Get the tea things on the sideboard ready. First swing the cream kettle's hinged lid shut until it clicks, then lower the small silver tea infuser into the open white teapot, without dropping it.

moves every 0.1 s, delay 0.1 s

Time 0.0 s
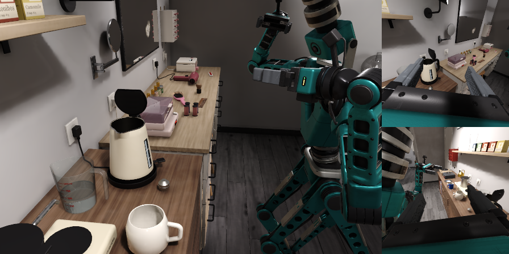C525 R573527527463507407408483535094e586583620 L544543417436507576576515563094e597611381

hold
R500503500 L500503500
R500510500e500510500 L500510500e500510500
R500518500e500518500 L500518500e500518499
R499523500e500522500 L500522500e500522500
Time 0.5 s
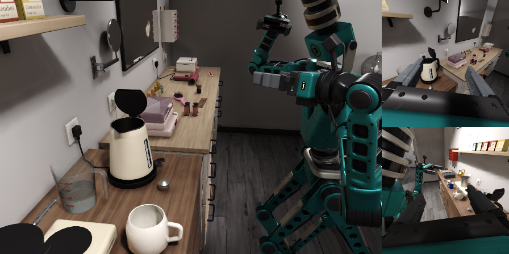C525 R573532527463507407408483535094e586588620 L544548417436507576576515563094e597616381

R500523500e501524500 L500523500e500523502
R501522500e501523500 L500523500e500523502
R500518500e499518500 L500518500e500518499
R500510500e498510499 L500510500e500510496
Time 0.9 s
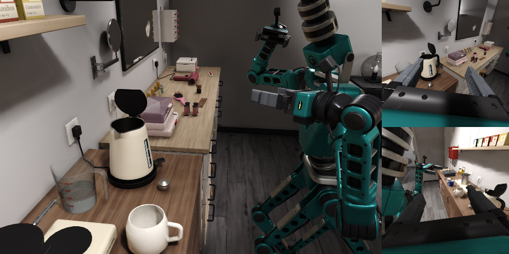C525 R573541527463507407408483535094e586598620 L544558417436507576576515563094e597625381

hold
R500500500
hold
hold
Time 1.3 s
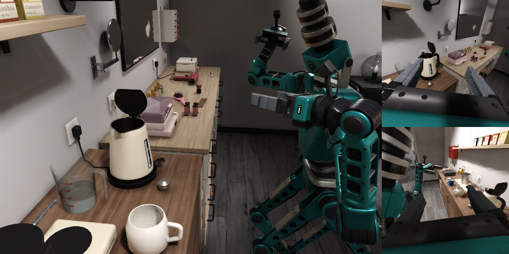C525 R573542527463507407408483535094e586598620 L544558417436507576576515563094e597626381

hold
Le495501502
Le487502505
Le483503507
Le482502507
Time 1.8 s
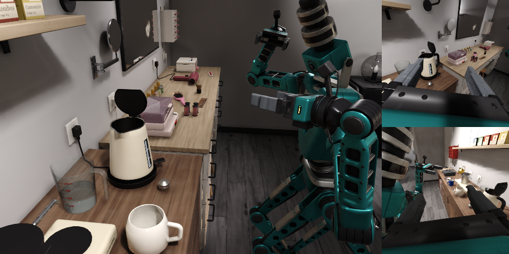C525 R573542527463507407408483535094e586598620 L544558417436507576576515563094e593627383

Le481502508
L499500501500500500460e482501508
L495501505500499499460e490501505
L489501511499497498460
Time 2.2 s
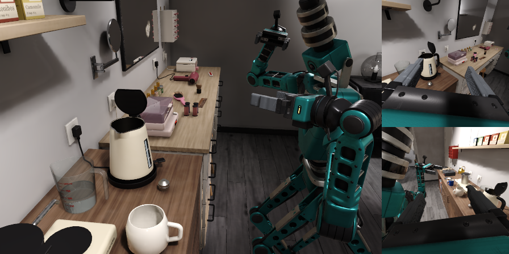C525 R573542527463507407408483535094e586598620 L544558417436507576576515563092e586627386

L479503519499494496460
L470505527499492494460
L465505533499491493460
L463505535499490493460
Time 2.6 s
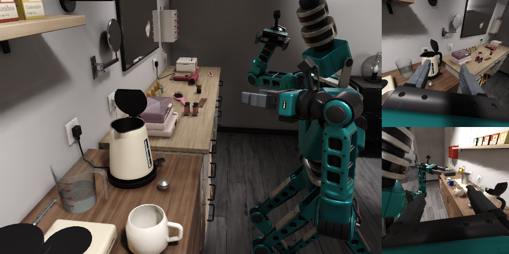C525 R573542527463507407408483535094e586598620 L533560428429513569571511570056e587623383

L463505535498489493460e498470487
L464504534498490494460e497461486
L469504529499492495467e498460488
L475504523500493495500e490469496
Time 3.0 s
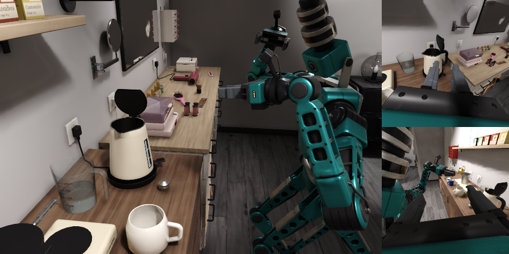C525 R573542527463507407408483535094e586598620 L517562443422524558560507579020e587607377

L477503521500493496500e477480506
L472504525500492495500e458493519
L466505532499491494500
L462505536498490493500
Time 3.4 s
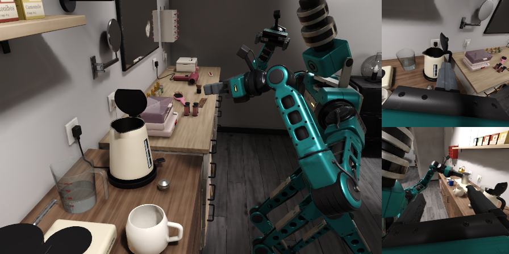C525 R573542527463507407408483535094e586598620 L506564454418531548551503586000e569602386

L462504536498489493500
L463504536498489493500
L463505536499489493500
L463506537499489493500
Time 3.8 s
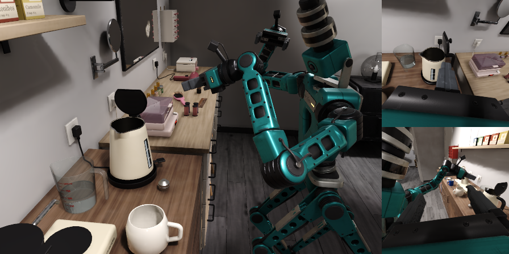C525 R573542527463507407408483535094e586598620 L489567471415541533537501593000e550596406

L463506536499490493500
L465505534499490493500
L468505531498491494500
L476503524499493495500
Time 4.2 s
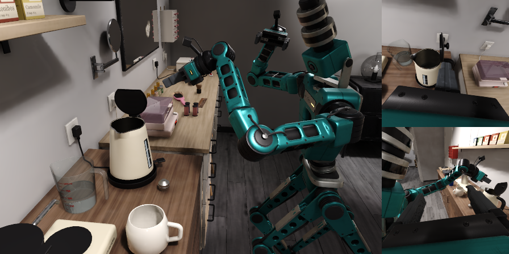C525 R573542527463507407408483535094e586598620 L473569487416551519522500598000e541588428

L485502515500495497500
L492501507
hold
L499500500500500500500
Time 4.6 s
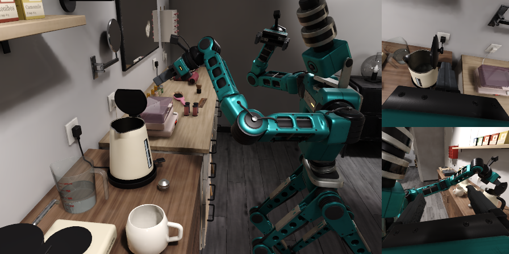C525 R573542527463507407408483535094e586598620 L467570493417555514516500599000e539586434

hold
hold
L497502500
L491503500
L482506501
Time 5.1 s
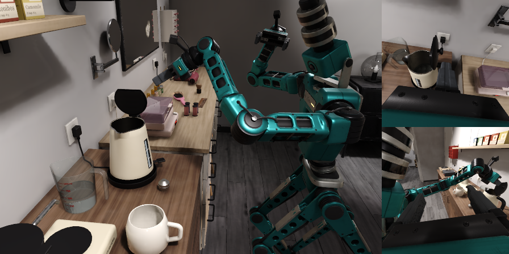C525 R573542527463507407408483535094e586598620 L466570493417555514516500599000e539586435

L473508502
L474509497
L480507489
L487507478
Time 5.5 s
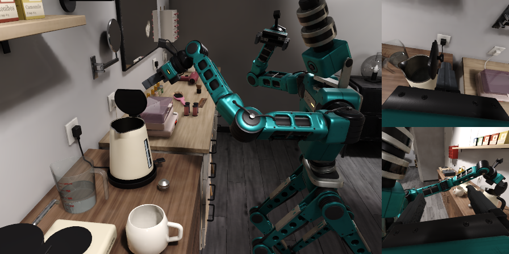C525 R573542527463507407408483535094e586598620 L456574492418555513516500599000e539586437

L493509468
L496516464
L496522465
L496529471
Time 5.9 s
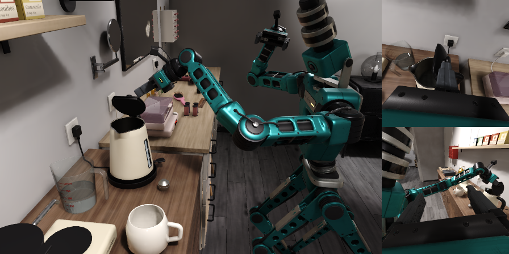C525 R573542527463507407408483535094e586598620 L452580478417555514516500599000e541592426

L497533477
L498530485
L499523492
L500516497
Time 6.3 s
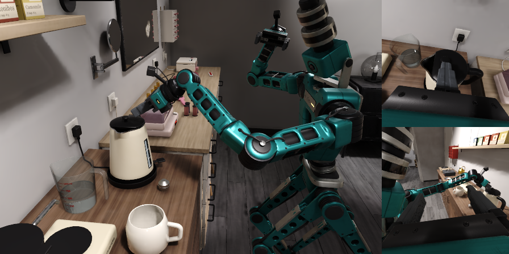C525 R573542527463507407408483535094e586598620 L451593469417554514516500599000e544600418

L500511499
L500506499
L500504500
hold
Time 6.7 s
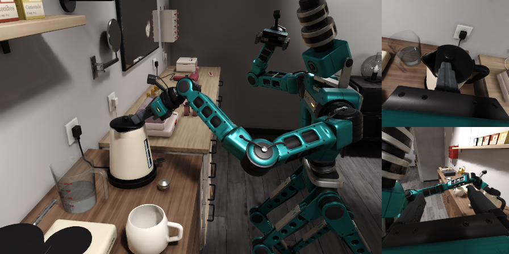C525 R573542527463507407408483535094e586598620 L451596469417554514516500599000e545601418

hold
L503499499500500498540
L509494498500499496540
L517489494500498492540
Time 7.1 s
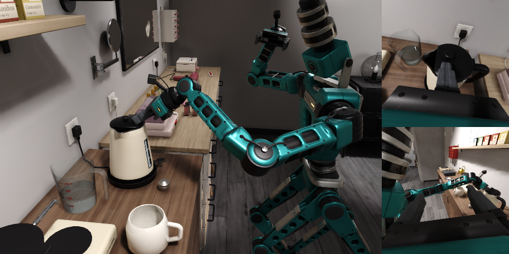C525 R573542527463507407408483535094e586598620 L453595468418556513516500599007e545600417

L524490491500496488540
L526498488501495485540
L525507486501495483500
L523513485500494482500
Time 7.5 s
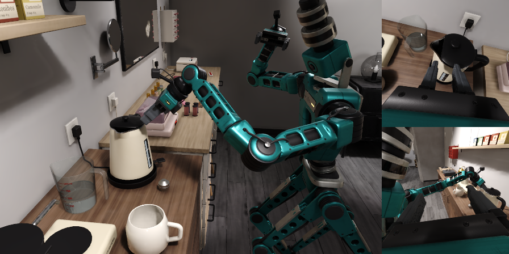C525 R573542527463507407408483535094e586598620 L464594463432572509509496600043e545596416

L522517485500494482500
L521519486501494482500
L520521486501494482500
L518526488500495482500e502501497
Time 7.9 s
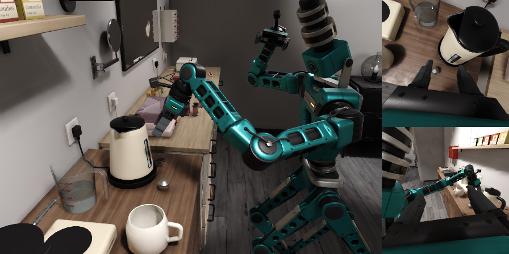C525 R573542527463507407408483535094e586598620 L473602456453588504498495600056e545595415

L516532490500495482500e503497494
L510541492500494484500e502501496
L504547495501495486500
L500549498501496488500
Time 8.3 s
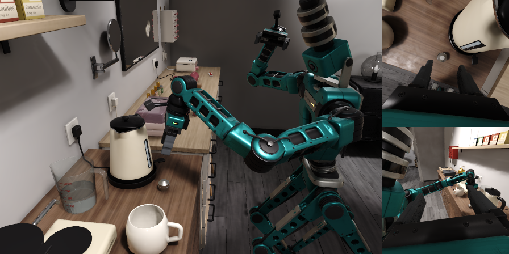C525 R573542527463507407408483535094e586598620 L478620453476597501489496599056e546597414

L498544500500497490500
L498531501500498493500
L498518500500499496500
L500508500
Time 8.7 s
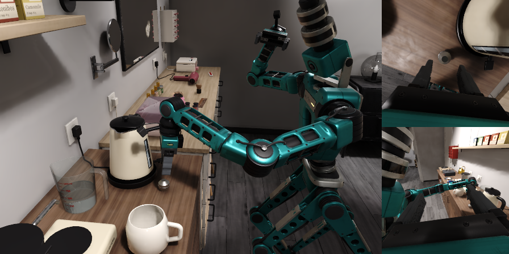C525 R573542527463507407408483535094e586598620 L477634453488599501485498599056e545602417

hold
L500500500
hold
L499501500
L499504500
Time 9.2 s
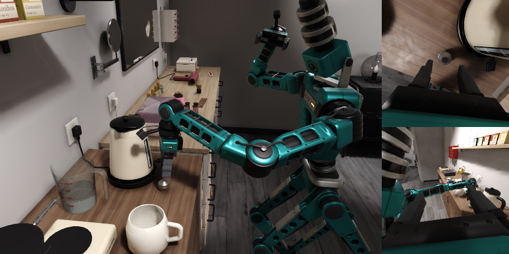C525 R573542527463507407408483535094e586598620 L477635453488599501485498599056e545602417

L499509500
L498518499
L497524498
L497524499
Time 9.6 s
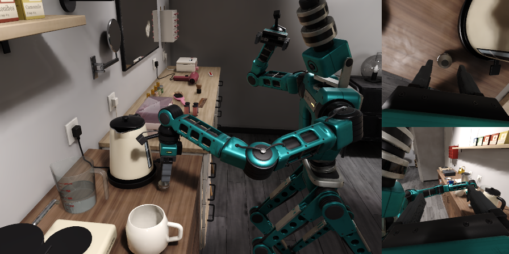C525 R573542527463507407408483535094e586598620 L476643452488599501485498599056e545605417

L498520500
L499515500
L499510500
L499505500
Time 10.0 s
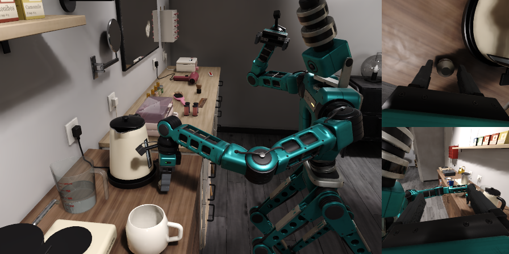C525 R573542527463507407408483535094e586598620 L475650452488599501485498599056e546608418

hold
L500500500
hold
L500500500500500500460
L500500500500500500460
L500500500500500500460
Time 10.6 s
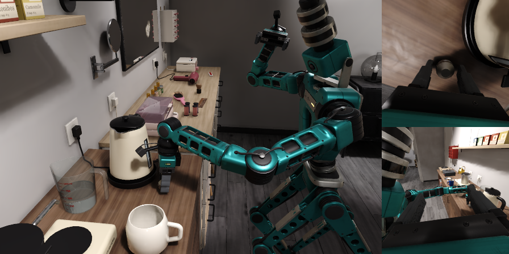C525 R573542527463507407408483535094e586598620 L475650452488599501485498599046e546608418

L500500500500500500460
L500500500500500500463
hold
L500499500
L501494500
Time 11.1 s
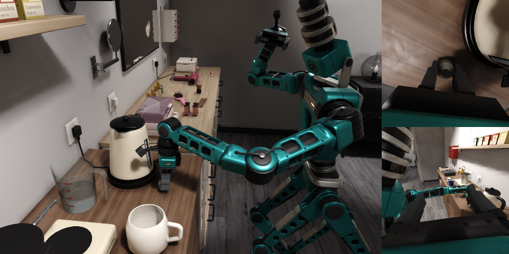C525 R573542527463507407408483535094e586598620 L475650452488599501485498599034e546608418

L502486500
L503474498
L504463496
L504456491
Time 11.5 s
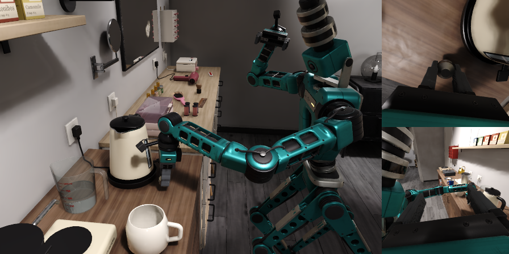C525 R573542527463507407408483535094e586598620 L476641452487599501485498599034e546603416

L503455483
L502460472499500500500
L500467463
L498478456498499501500e507481483
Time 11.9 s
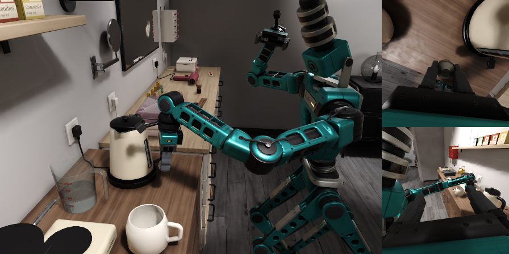C525 R573542527463507407408483535094e586598620 L477623442487599500485498599034e546594412

L496488452
L495495449498500501500
L495500448
L494503448498500501500
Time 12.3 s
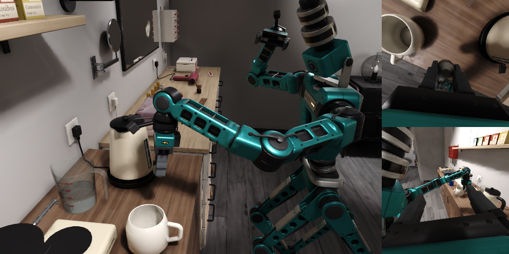C525 R573542527463507407408483535094e586598620 L475618420486599497485500599034e550590405

L494503449
L495503453498500501500
L495503459
L496501471498500501500
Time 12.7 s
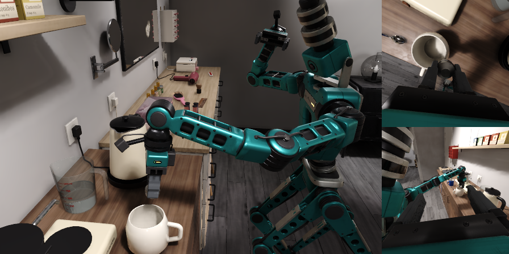C525 R573542527463507407408483535094e586598620 L473619398485599496485502599034e551586404

L497501484
L498500493
hold
L500500500
